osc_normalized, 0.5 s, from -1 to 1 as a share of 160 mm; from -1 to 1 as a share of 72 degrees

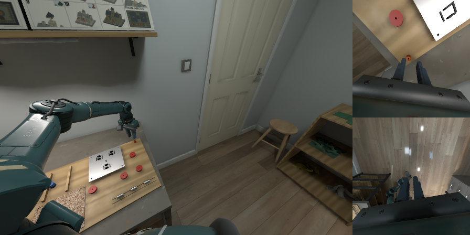R 285 -467 283, 0 -1 -100, -50 -86 1, 12. L 529 473 66, -1 0 -100, 0 100 0, 28. Base. Camera 112 29 592, 77 27 -58, 33 -94 0

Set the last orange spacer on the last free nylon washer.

[0.000, 0.000, 0.000, 0.000, 0.000, 0.000, 0.79, 0.028, -0.049, -0.221, 0.000, 0.000, 0.000, 0.49, 0.000, 0.000, 0.000]
